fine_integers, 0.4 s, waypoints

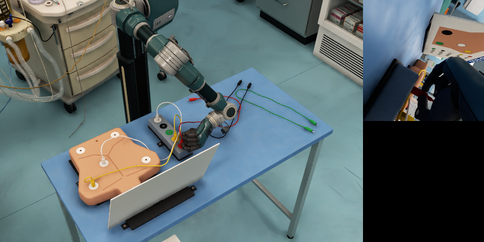R 484 -310 67, -73 -62 -28, 67 -74 -10, 1, tips 17 36 107, 18 58 108, 7 45 63, -10 43 56, -22 42 51. Base. Camera 1289 -1211 1340, -48 54 -69, 75 66 -1
48415,-30980,6671,20803,8876,-16226,80,1675,3570,10701,1836,5756,10794,667,4543,6302,-984,4305,5583,-2172,4162,5072,0,0,0

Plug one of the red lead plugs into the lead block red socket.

48536,-30611,5967,20800,8972,-16263,0,2092,5820,9167,2336,3539,9072,669,4554,6290,-993,4322,5550,-2139,4163,5071,0,14,1
